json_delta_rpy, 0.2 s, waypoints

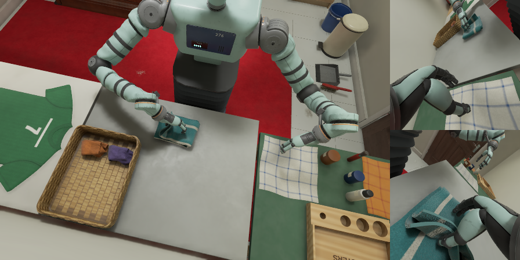R 407 -73 38, 1 7 -100, 13 99 7, 59, tips 12 3 105, 17 74 106, 4 75 105. L 430 393 128, 1 0 -100, -49 87 0, 50, tips 12 -8 105, 18 -70 105, 4 -71 105. Base. Camera 793 36 883, -42 -3 -91, -19 98 6

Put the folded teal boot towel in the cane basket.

{"right": {"position": {"x": -5.7, "y": -29.1, "z": -0.5}, "rotation": {"roll": 0.8, "pitch": -0.2, "yaw": 0.0}, "thumb": {"thumb_x": 0.0, "thumb_y": -0.8, "thumb_z": -0.6}, "index": {"index_x": 0.0, "index_y": -0.2, "index_z": 0.0}, "middle": {"middle_x": 0.1, "middle_y": 0.1, "middle_z": 0.0}}, "left": {"position": {"x": 0.2, "y": 0.7, "z": -0.4}, "rotation": {"roll": 0.1, "pitch": 0.4, "yaw": 0.0}, "grip": 0.62, "thumb": {"thumb_x": 0.0, "thumb_y": 0.4, "thumb_z": 0.0}, "index": {"index_x": 0.0, "index_y": -0.2, "index_z": 0.0}, "middle": {"middle_x": 0.0, "middle_y": -0.5, "middle_z": -0.1}}, "base": {"forward": 0.3, "left": -0.1, "turn_left": 0.0}}
